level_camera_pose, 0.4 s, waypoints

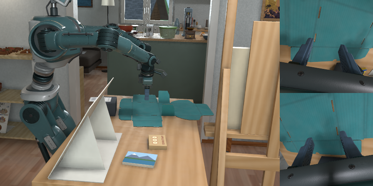R 46 468 1597, -1 95 31, 2 31 -95, 55. L 39 468 1836, 2 95 -32, 2 -32 -95, 54. Base. Camera 590, 1 28 96, 100 -2 0
R511617649499595531502531405055 L510617709502595468502468405054 B500500500

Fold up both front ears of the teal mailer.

R493622638498599516502517401055 L491622719501599483502483401054
